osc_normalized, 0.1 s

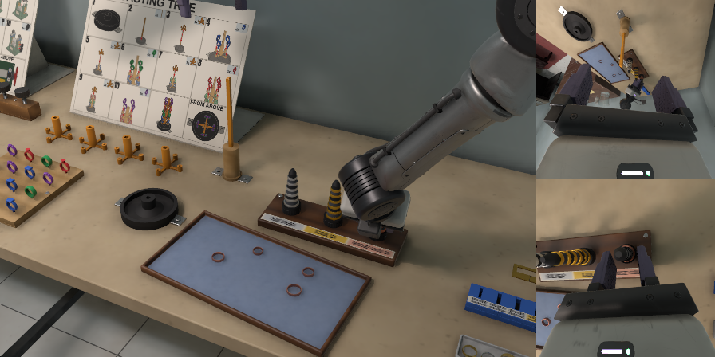R 100 -349 67, 63 -2 -78, -3 -100 0, 34. L 279 13 319, -20 -18 -96, 67 -74 0, 94. Base. Camera -669 -430 670, 77 27 -57, 34 -94 0

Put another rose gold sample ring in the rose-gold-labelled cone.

[-0.109, 0.044, -0.004, 0.000, 0.000, 0.000, 0.33, 0.000, 0.000, 0.000, 0.000, 0.000, 0.000, -1.00, 0.000, 0.000, 0.000]
